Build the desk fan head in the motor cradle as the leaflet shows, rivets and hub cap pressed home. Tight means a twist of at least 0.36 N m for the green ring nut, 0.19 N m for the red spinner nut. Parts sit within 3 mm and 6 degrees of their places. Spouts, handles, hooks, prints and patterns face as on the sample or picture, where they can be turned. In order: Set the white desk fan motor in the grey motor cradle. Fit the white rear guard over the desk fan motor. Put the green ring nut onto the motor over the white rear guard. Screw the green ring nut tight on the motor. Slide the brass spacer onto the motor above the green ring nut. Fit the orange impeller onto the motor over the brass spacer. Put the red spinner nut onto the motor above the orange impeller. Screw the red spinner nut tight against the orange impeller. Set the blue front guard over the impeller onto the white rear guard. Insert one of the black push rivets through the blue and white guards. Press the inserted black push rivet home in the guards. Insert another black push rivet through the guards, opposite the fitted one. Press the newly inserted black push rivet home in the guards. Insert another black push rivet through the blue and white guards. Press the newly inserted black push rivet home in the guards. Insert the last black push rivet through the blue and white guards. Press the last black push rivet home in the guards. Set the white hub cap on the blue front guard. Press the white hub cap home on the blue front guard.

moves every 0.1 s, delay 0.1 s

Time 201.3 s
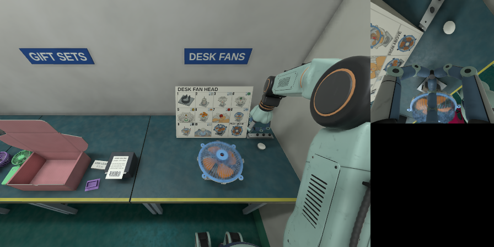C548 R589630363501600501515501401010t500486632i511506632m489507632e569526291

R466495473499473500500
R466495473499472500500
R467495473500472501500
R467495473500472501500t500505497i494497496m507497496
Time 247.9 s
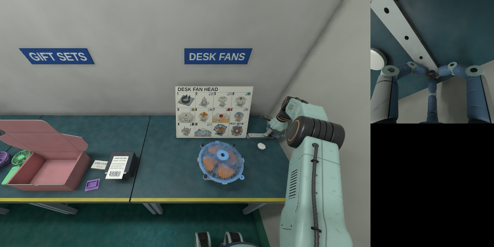C548 R638670385501600501587499550026t500479633i518511633m482511633e598577313

hold
Rm499500500
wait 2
Rt500505500i496497500m504497500
hold
Rt500505500i496497500m505497500
Rt500504500i496497500m505497500
Rt500504500i496498500m505498500
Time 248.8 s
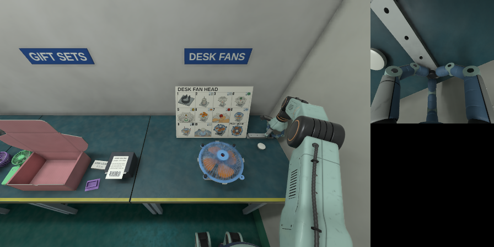C548 R638670385501600501587499550016t500484633i514508633m486508633e598577313

Rt500504500i495498500m505498500
Rt500500499i498499498m502499498
Rt500502497i496498496m504497496
Rt500504496i493496494m507496494
hold
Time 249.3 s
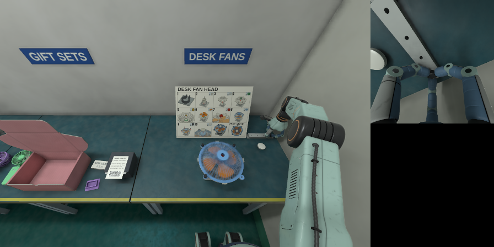C548 R638670385501600501587499550012t500486632i512507633m488506633e598577313

hold
hold
R500499500
R500498500
R500495500
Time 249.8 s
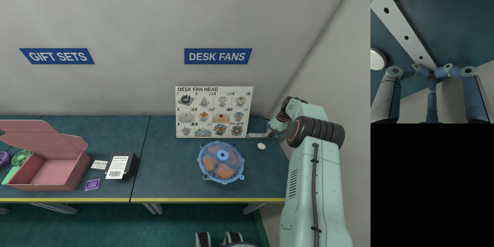C548 R638670385501600501587499550010t500486632i512506632m489506632e598577313

R500492500
R500488499
R499484498500498500500
R495477494500494501500
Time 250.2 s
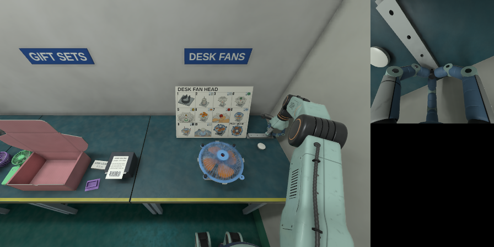C548 R638666385501600501587499550010t500486632i512506632m489506632e597575313

R491471489500490501500
R484468481500485500500
R477469474499479500500
R470473467499475500500
